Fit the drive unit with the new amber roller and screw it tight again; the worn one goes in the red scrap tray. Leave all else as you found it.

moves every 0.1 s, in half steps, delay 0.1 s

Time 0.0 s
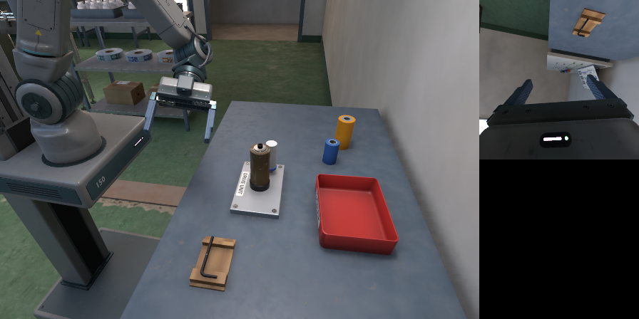C536 R466573375492545411598521502110e416478416

hold
B501500495
B502500482
B503500463
R501500497 B505500445
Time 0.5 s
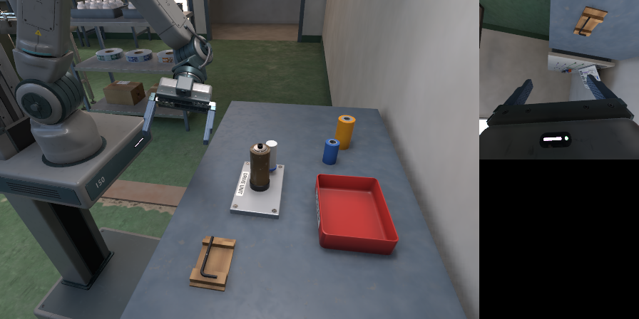C536 R465573373490545411598521499110e416478415

R498500497 B506500433
B507500429
B507500430
B507500437
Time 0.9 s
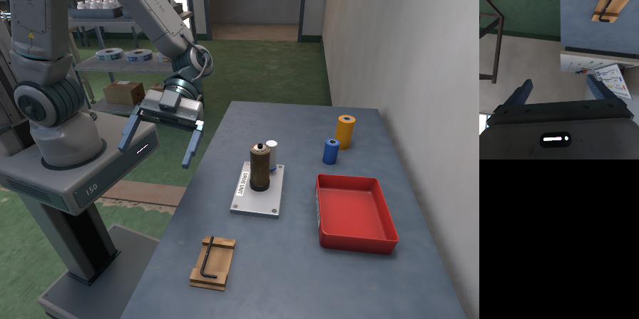C536 R456573352472545415596521479110e417478403

B505500448
B503500465
B502500484
R501500502
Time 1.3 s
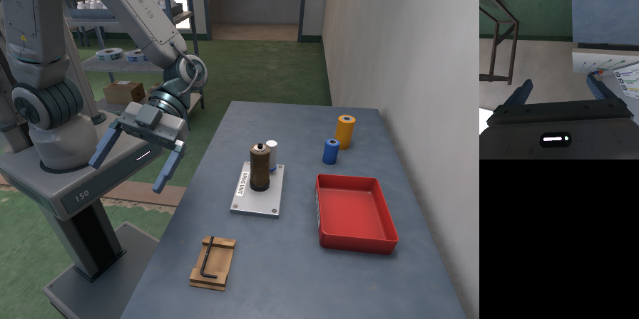C536 R449573342462545419593521468110e416478398

R504500502
hold
hold
hold
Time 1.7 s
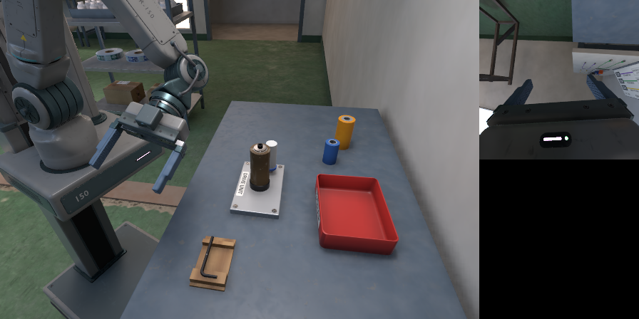C536 R450573342463545419593521469110e417478397

hold
hold
R518516492521496488500
R538536485541492476500
R544558481561488462500
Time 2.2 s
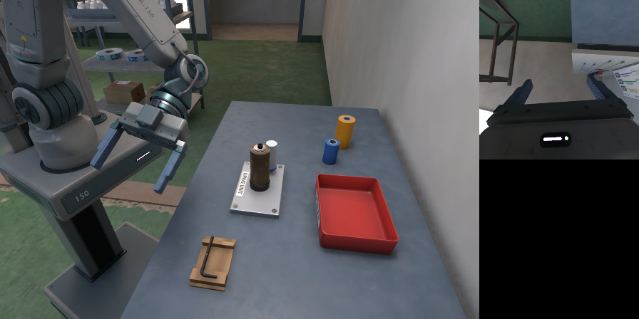C536 R451574342464549421593520470110e416477397

R543574486571486456500
R541578490573484450500
R538576494570484450500
R534568494563484454500
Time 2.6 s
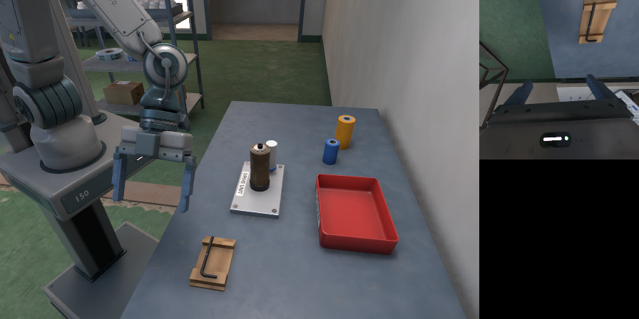C536 R460588339490587451599503485110e408475393

R529558494554486457500
R525554495550488459460e475526399
R524552498548488463460e464538380
R527552498548488463460e447558357
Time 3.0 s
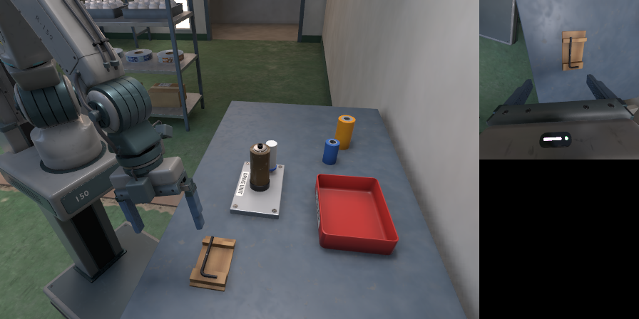C536 R466600338521597489597478491110e404478378

R526550501545488462460
R527552503543488463460e416604341
R529550506540488465482e414622349
R522534506527492475500e439594399
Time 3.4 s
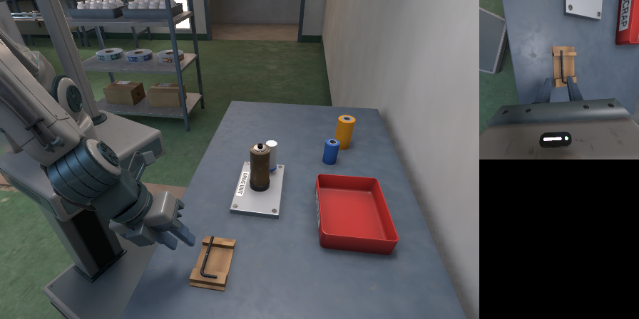C536 R471610337544588521590458488030e392493348

R509514504512498488500e470544457
hold
hold
R507512505500500500489e504514491
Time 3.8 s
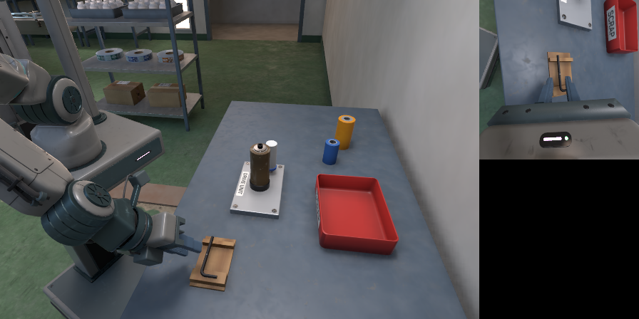C536 R474615338552579532585450486024e384505335

R517524513e509526481
R523532516
R522532515
R520530511
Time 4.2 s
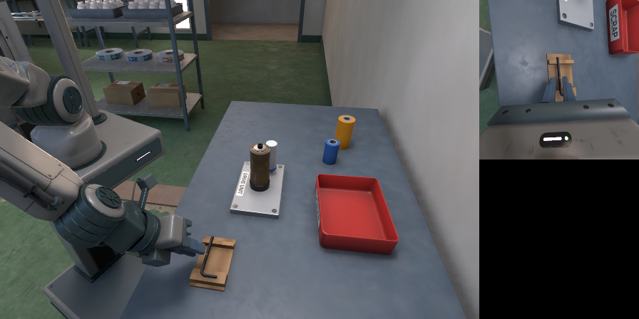C536 R477619340552579532585450485013e385509333

R516524511
R509514507
hold
R500500500
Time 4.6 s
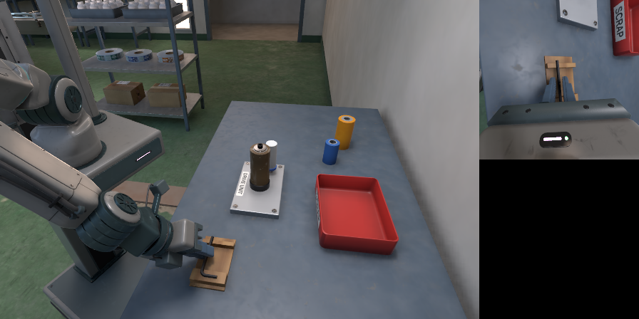C536 R480624342552579532585450486013e389513330

R500500500501498502487
hold
R500500500500500500500
R500500500
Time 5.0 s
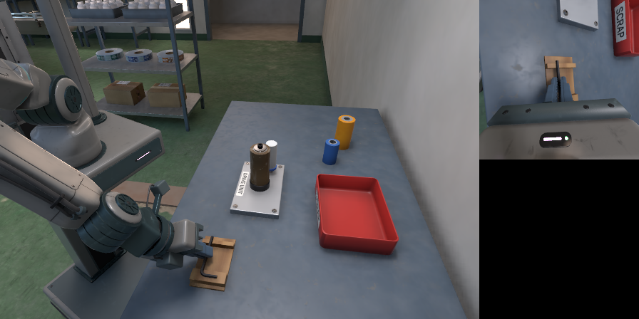C536 R480624342551579533586451486005e390513330

hold
hold
R500494500
R501482502503502501500
